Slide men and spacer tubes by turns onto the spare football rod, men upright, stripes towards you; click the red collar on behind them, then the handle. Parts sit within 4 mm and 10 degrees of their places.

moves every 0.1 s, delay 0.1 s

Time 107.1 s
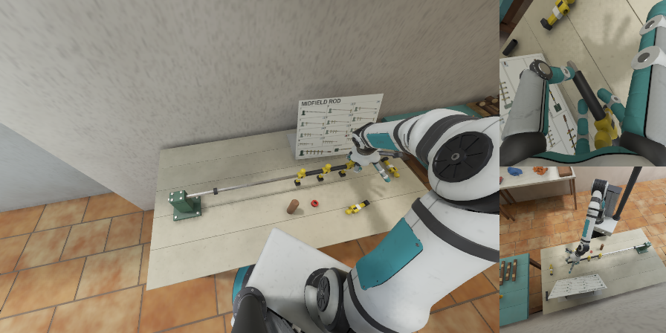C557 R632654353551585517416553486051t500467646i608465633m520527647r481528647l389464631e572537268

Rt500501500i504499496m500499500r500499500
R501491498501500500500t500504500m497496500r502496500
R501480496503500499500t500505500r503496500
R498467491505499498500t500501500m499499500r501499500
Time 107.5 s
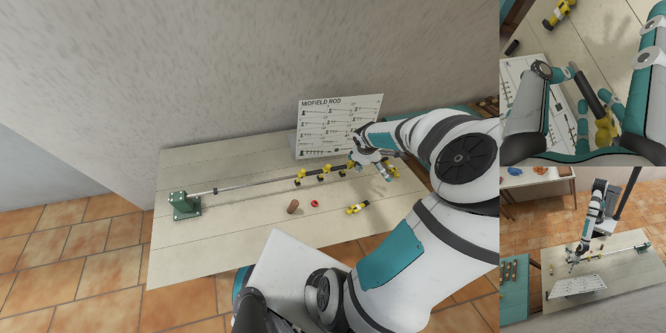C557 R632653353551584517416553486050t500467647i609465633m520527647r480527647l388464629e572536267

R493458485506498498500t500508497i503499497m495494497r505493497l502501502
R484459476504496500500t500501500i504499496m499499500r501499500l500499500
R473468467501493501500t500506498i503499497m497495498r503495498l502500502
R463487463497490502500t500497501i505498496m501502501r498502501l499500500
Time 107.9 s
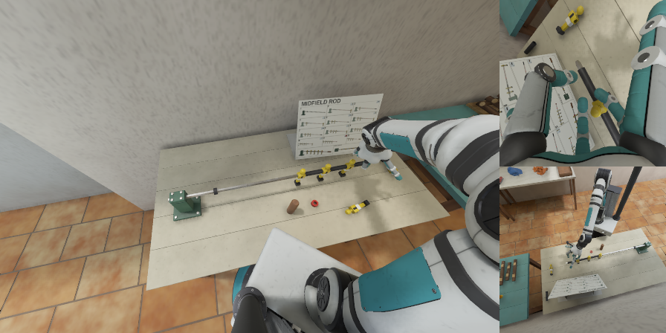C557 R628636345551582525418555487038t500473645i609465633m516523646r484522646l388464630e566530252

R457505464493488504500t500498501i504499496m501501501r499501501
R458516468491488504500l499500499
R462519472492489504500i502499498
R470514477494491503500l498499498
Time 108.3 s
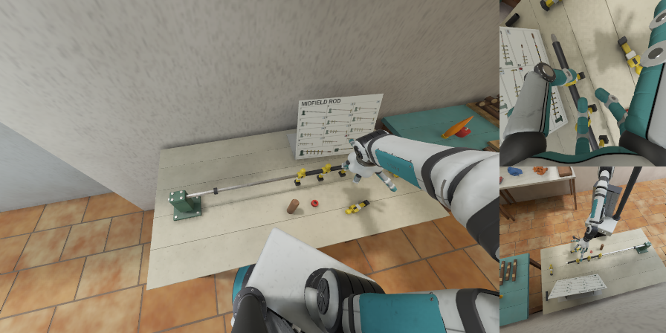C557 R610638331544586526420550468042t500471646i612464630m517524647r483523647l389464631e559528235

R478506482497494502500
R487502489499497501500
Rl499500499
R500500499
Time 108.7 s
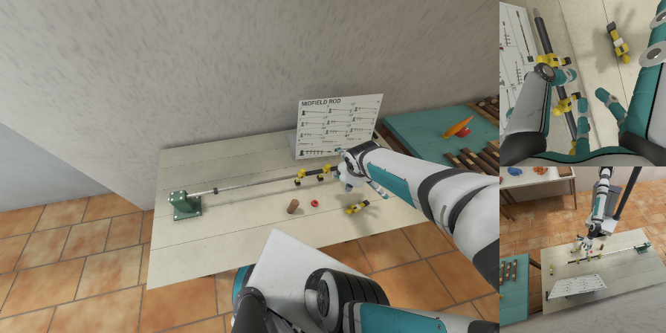C557 R602641325540588526421548461042t500471647i613463629m517524647r483523647l387463629e558528228

hold
hold
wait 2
R501500500
hold
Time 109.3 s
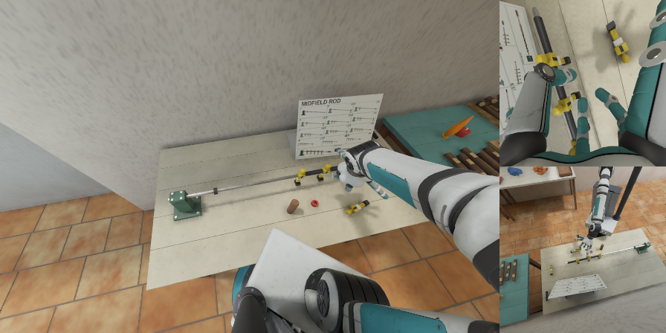C557 R602641325540588526421547461042t500471647i613463629m517524647r483523647l387464629e557528227

hold
hold
R500500499 B501497500
B503491500
B505483500
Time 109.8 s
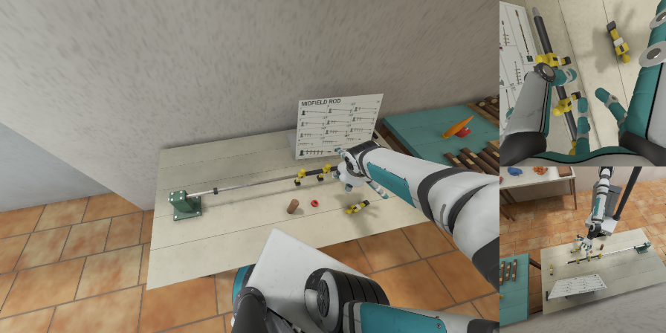C557 R602641325540588526421547461042t500471647i613463629m517524647r483523647l387464629e558528228

B508474500
B511466500
B514459501
B515452501
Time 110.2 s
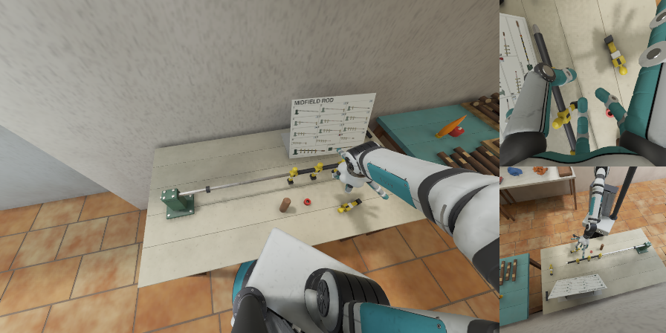C557 R602641325540588526421547461042t500471647i613463629m517524647r483523647l387464629e560528227

B517446500
B518442500
B520438500
B521434501
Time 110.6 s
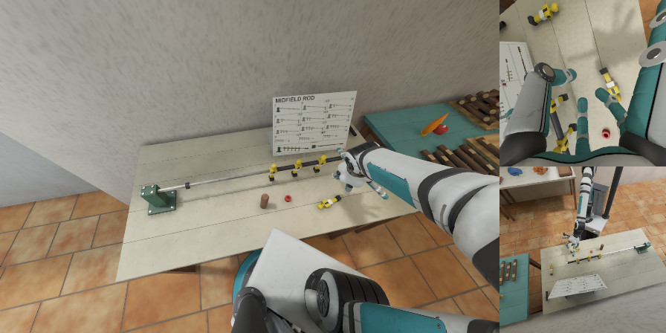C557 R602641325540588526421547461042t500471647i613463629m517524647r483523647l387464629e558528228

B522432501
B522432500
B522432500
B521433501
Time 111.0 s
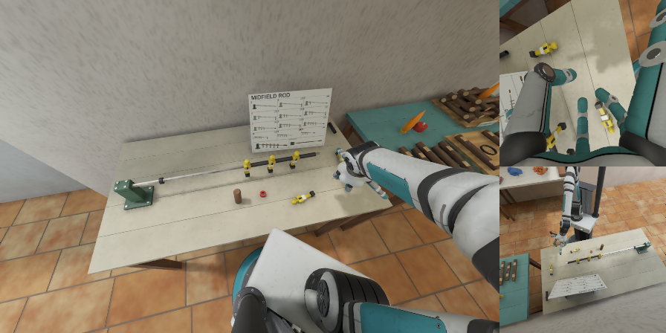C557 R602641325540588526421547461042t500471647i613463629m517524647r483523647l387464629e561528227

B521435501
B520438500
B518443500
B516448500
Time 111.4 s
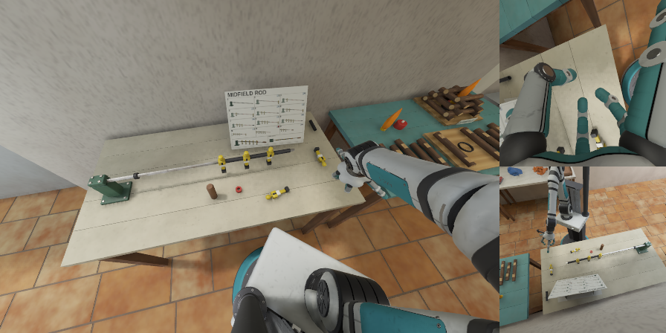C557 R601641326540588526421547461042t500471647i613463629m517524647r483523647l387464629e557528228

B515454500
B513461501
B510468501
B507476500
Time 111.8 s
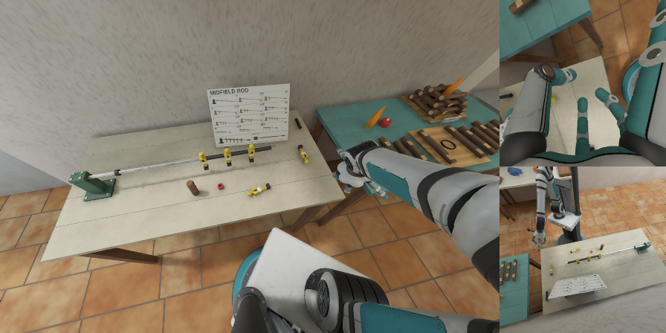C557 R601641326540588526421547461042t500471647i613463629m517524647r483523647l387464629e559528228

R499499499 B505484500
hold
hold
hold
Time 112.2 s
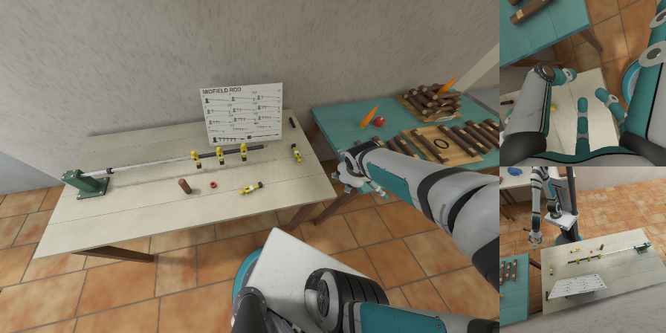C557 R601641326540588526421547461042t500471647i613463629m517524647r483523647l387464629e557528228

hold
hold
R490502499
R476505500500499500500
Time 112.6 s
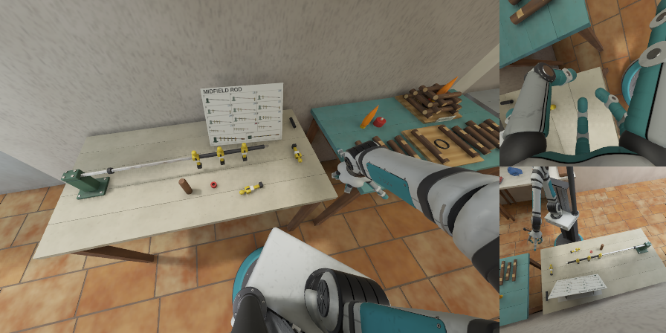C557 R602641325540588526421547461042t500471647i613463629m517524647r483523647l387464629e558528228

R462508500499495500500
R453511500498492501500
R446512500498489502500
R443512501497487502500
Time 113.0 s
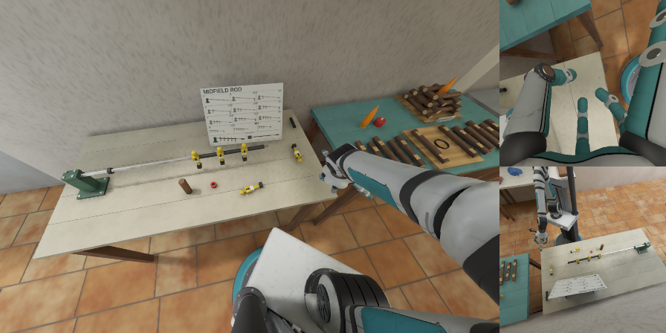C557 R587644326538588527424547455042t500471647i613463629m517524647r483523647l387464629e558528227

R441512501497486502500
R440512501497486503500
R440512501497486503500
R440512501497487503500
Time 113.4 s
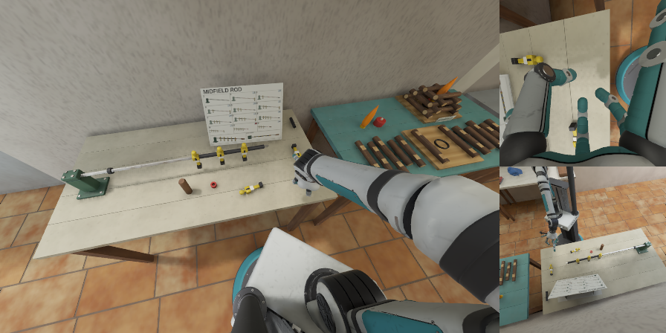C557 R561650327531590530433543440042t500471647i613463629m517524647r483523647l387464629e559528231

R440513500496487502500
R440513500496486502500
R441513500497486503500
R441513500497486503500
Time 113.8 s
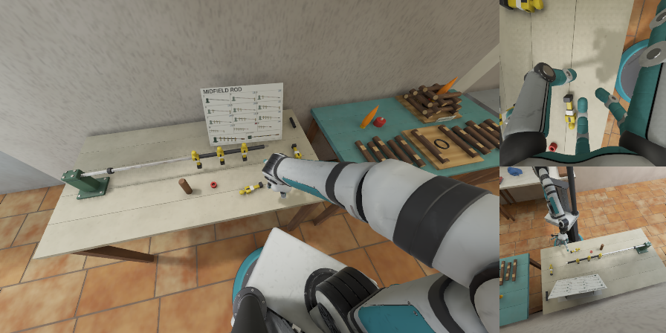C557 R536655327524592531446539426042t500471647i613463629m517524647r483523647l387464629e555528241

R441514499497485503500
R441516499496484503500
R447516500496484503500
R454516500496484503500
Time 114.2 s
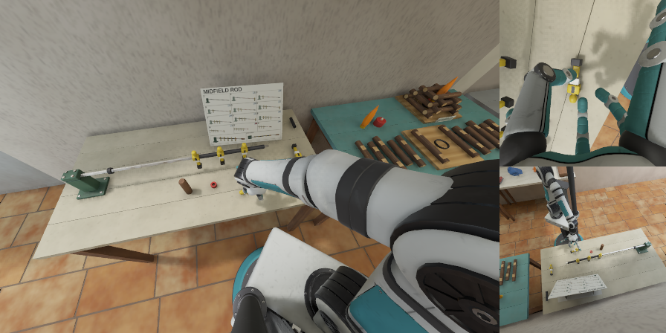C557 R510661327515594531462534414042t500471647i613463629m517524647r483523647l387464629e545531250

R466515500497488503500
R479513500499492502500
R490508500
hold
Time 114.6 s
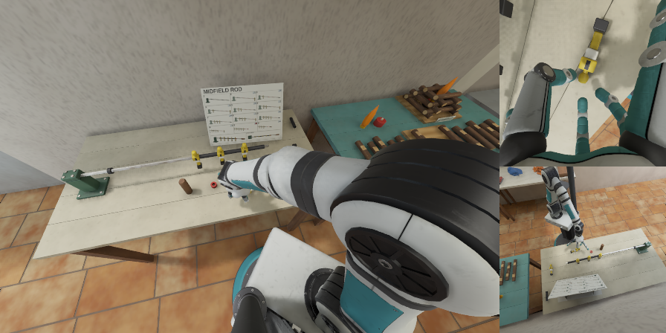C557 R495668327508595529477530407042t500471647i613463629m517524647r483523647l387464629e537534257

hold
hold
R501511501
R501523502499500500500
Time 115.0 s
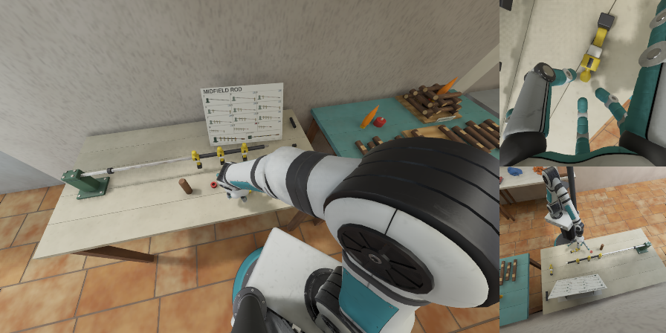C557 R494669327507595529477530407042t500471647i613463629m517524647r483523647l387464629e537534257

R502527503
R502522502
R501512500
hold
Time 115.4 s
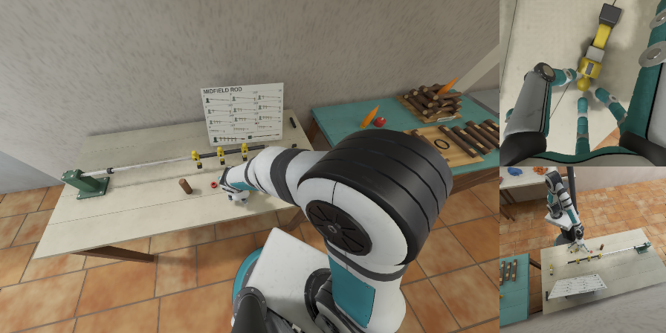C557 R494679328507596528477529407042t500471647i613463629m517524647r483523647l387464629e532538263

hold
R501500500
R501500500t500502500m499498500r501498500
Rt500505500m497496500r503496500
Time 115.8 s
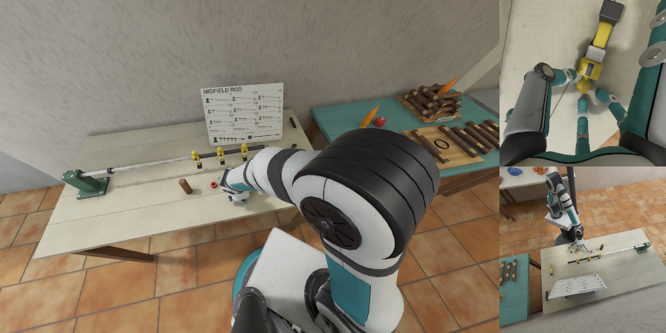C557 R494680328507596528477529407042t500471647i613463629m517524647r483523647l387464629e531539264

R501500499m497496500r503496500
Rt500505500m497496500r504496500
R501501499t500503499m498497499r502497499l501500500
Rt500512494i497501503m493491495r507490495l504501503
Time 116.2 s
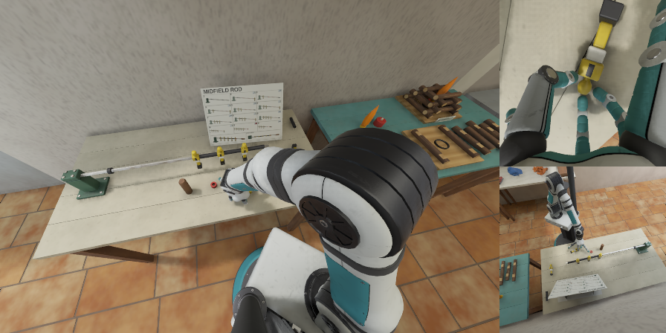C557 R494680328507596528477529407032t500476647i613463629m515520647r486520647l387464629e531539264

Rt500502500i500501500m498498500r502498500l500499500
Rt500503502m497497501r502497501
Rt500498501m500500501r500501500
Rt500513493i499500501m493490494r508489494l503501503
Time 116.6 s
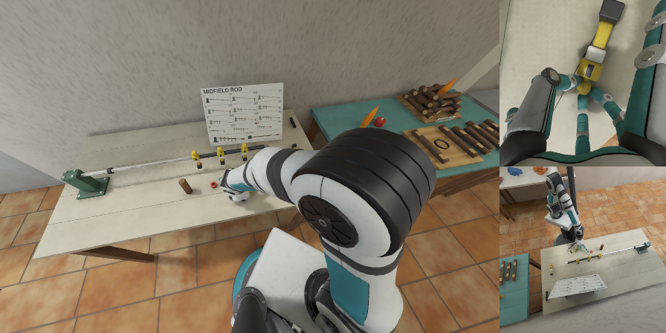C557 R494681328507596528477529407022t500481646i611464631m511516646r489515646l388463629e531539265

Rt500522485i497500502m488482487r513482487l506502505
Rt500517490i494501505m490486491r510486491l507503506
R501498499501499500500i493502505m491487491r509488492l506503505
R503490499503496501500i494502505r508489492l506502505
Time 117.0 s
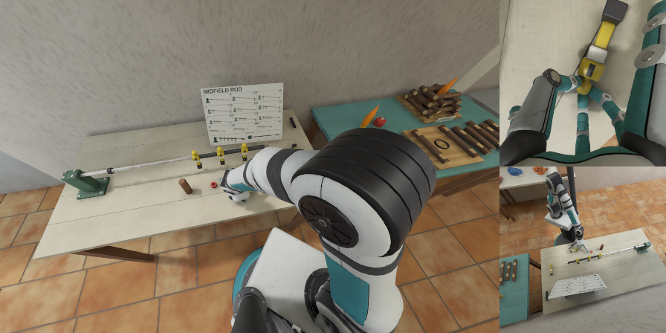C557 R494681328507596528477529407016t500484644i607465634m510514645r491512645l393465634e531539265

R506482499505492501500i494502504l506502505
R509480500508485499500i494502504l506502504
R511483500510477496500i496501502l505502503
R511487501510472495500t500517490i496501503m491486491r509488491
